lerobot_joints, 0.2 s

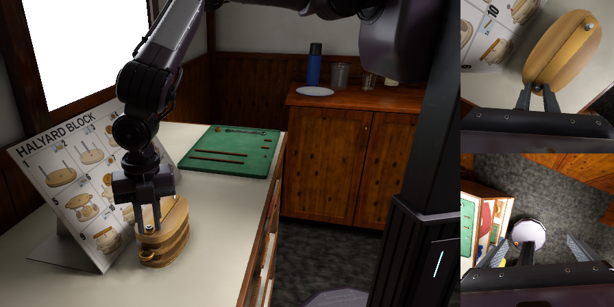R joints 137 34 -123 107 -76 35 156, 457 -165 1242, 0 0 -100, 0 -100 0, 110. L joints -9 98 -129 73 51 18 111, -125 676 959, 0 0 -100, 13 -99 0, 21. Torso joints 878. Base. Camera -689 613 1371, 89 -16 -42, -18 -98 0
{"right_j1.pos": 137.1, "right_j2.pos": 34.4, "right_j3.pos": -122.9, "right_j4.pos": 107.5, "right_j5.pos": -75.7, "right_j6.pos": 34.8, "right_j7.pos": 156.4, "right_grip.pos": 100, "left_j1.pos": -8.7, "left_j2.pos": 97.7, "left_j3.pos": -129.0, "left_j4.pos": 73.5, "left_j5.pos": 51.0, "left_j6.pos": 18.3, "left_j7.pos": 111.3, "left_grip.pos": 19, "t1.pos": 877.9, "forward.pos": 0.0, "left.pos": 0.0, "turn_left.pos": 0.0}

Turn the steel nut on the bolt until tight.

{"right_j1.pos": 136.8, "right_j2.pos": 34.4, "right_j3.pos": -122.9, "right_j4.pos": 107.7, "right_j5.pos": -75.4, "right_j6.pos": 34.4, "right_j7.pos": 156.6, "right_grip.pos": 100, "left_j1.pos": -12.4, "left_j2.pos": 97.1, "left_j3.pos": -125.8, "left_j4.pos": 73.3, "left_j5.pos": 51.3, "left_j6.pos": 17.6, "left_j7.pos": 139.4, "left_grip.pos": 19, "t1.pos": 880.8, "forward.pos": 0.1, "left.pos": 0.0, "turn_left.pos": 0.0}
